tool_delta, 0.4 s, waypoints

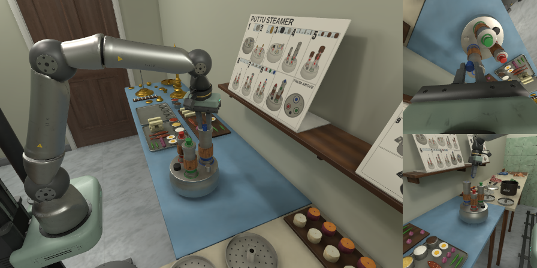R -2 369 659, 6 99 16, -95 0 32, 20. Base. Camera 1510, -2 52 85, 100 4 0

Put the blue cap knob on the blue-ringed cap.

R452516502500500500480 B500500500
